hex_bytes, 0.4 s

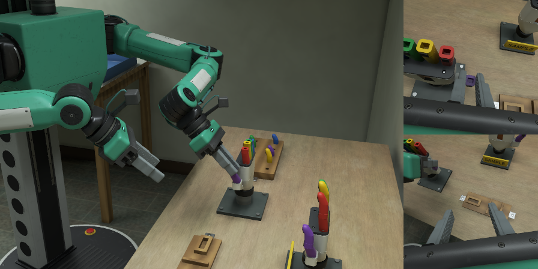R -95 423 815, 69 71 17, 23 0 -97, 58. L 80 503 972, 65 73 -20, -28 0 -96, 16. Base. Camera 1431, 0 39 92, 100 -1 0

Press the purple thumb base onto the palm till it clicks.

8008048058008008007868447FE7B5800800800FFF800800800
